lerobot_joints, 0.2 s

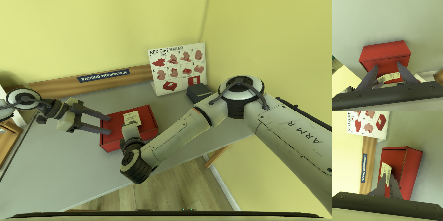R joints 85 -9 -116 108 -162 86 23, 438 153 105, 81 31 -50, -46 -18 -87, 13. L joints 78 80 -91 109 -70 53 -50, 445 276 99, 22 -53 -82, 93 36 1, 70. Torso joints 361. Base. Head 0 48. Camera 147 0 528, 67 0 -74, 0 -100 0
{"right_j1.pos": 85.1, "right_j2.pos": -8.7, "right_j3.pos": -115.8, "right_j4.pos": 107.7, "right_j5.pos": -162.0, "right_j6.pos": 86.4, "right_j7.pos": 23.3, "right_grip.pos": 10, "left_j1.pos": 77.9, "left_j2.pos": 79.5, "left_j3.pos": -90.6, "left_j4.pos": 108.7, "left_j5.pos": -69.8, "left_j6.pos": 52.9, "left_j7.pos": -50.4, "left_grip.pos": 54, "t1.pos": 360.8, "forward.pos": 0.0, "left.pos": 0.0, "turn_left.pos": 0.0, "pan.pos": 0.0, "tilt.pos": 48.0}

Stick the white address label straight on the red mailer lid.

{"right_j1.pos": 85.2, "right_j2.pos": -8.7, "right_j3.pos": -115.7, "right_j4.pos": 109.7, "right_j5.pos": -161.9, "right_j6.pos": 88.3, "right_j7.pos": 23.9, "right_grip.pos": 10, "left_j1.pos": 77.6, "left_j2.pos": 78.7, "left_j3.pos": -90.9, "left_j4.pos": 107.7, "left_j5.pos": -69.2, "left_j6.pos": 53.2, "left_j7.pos": -50.9, "left_grip.pos": 55, "t1.pos": 360.4, "forward.pos": 0.0, "left.pos": 0.1, "turn_left.pos": 0.0, "pan.pos": -0.1, "tilt.pos": 48.0}
